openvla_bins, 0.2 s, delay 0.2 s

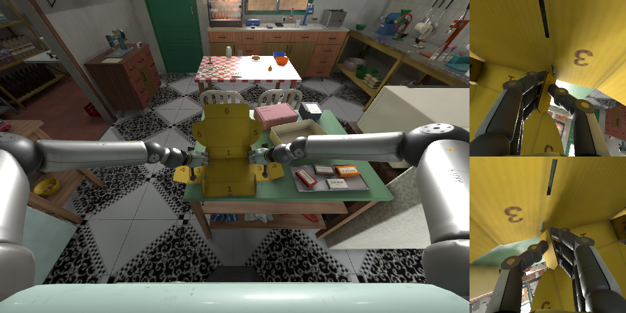R 92 8 812, -40 8 91, -92 1 -40, 0, tips 0 -7 144, 23 9 147, 0 9 147, -23 8 147. L -154 16 806, 34 4 94, -94 6 34, 0, tips 0 8 144, 23 -7 148, 0 -7 147, -23 -8 146. Base. Head 0 49. Camera 663, 0 -66 -75

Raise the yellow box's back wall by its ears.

128 129 129 125 128 128 0 128 128 128 128 128 128 128 128 128 128 128 128 128 129 129 124 128 128 0 128 128 128 128 128 128 128 128 128 128 128 128 128 128 128 128 128
